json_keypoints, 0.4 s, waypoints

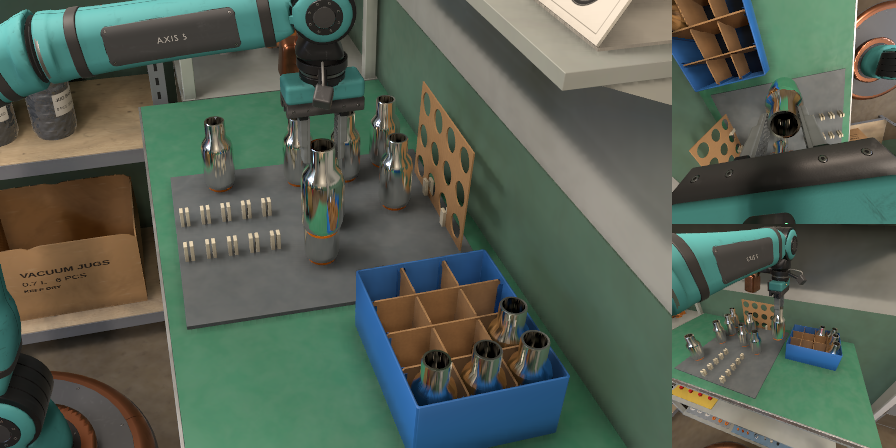R 621 -95 328, 0 1 -100, -100 -1 0, 39. Base. Camera 389 -1082 937, 20 78 -59, 97 -25 0
{"arm": {"points": [622.0, -95.9, 447.9, 651.0, -94.8, 327.7, 591.8, -95.3, 328.0]}, "base": [0.0, 0.0, 0.000]}

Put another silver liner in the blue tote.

{"arm": {"points": [738.9, -228.7, 425.1, 763.8, -228.4, 305.1, 714.0, -228.9, 305.1]}, "base": [-0.1, 0.0, 0.000]}
